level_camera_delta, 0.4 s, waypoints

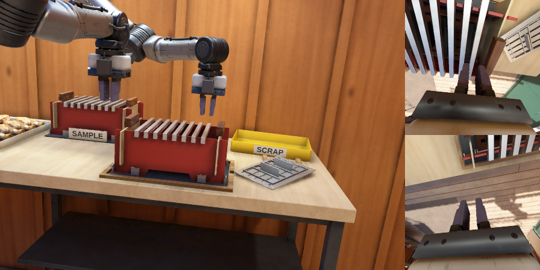R -231 139 884, 0 100 0, 99 0 -11, 16. L 27 179 994, 0 100 1, 99 0 -11, 16. Base. Camera 1219, 2 25 97, 100 -7 0

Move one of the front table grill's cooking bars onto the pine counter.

R500500500 L502560499499501500500
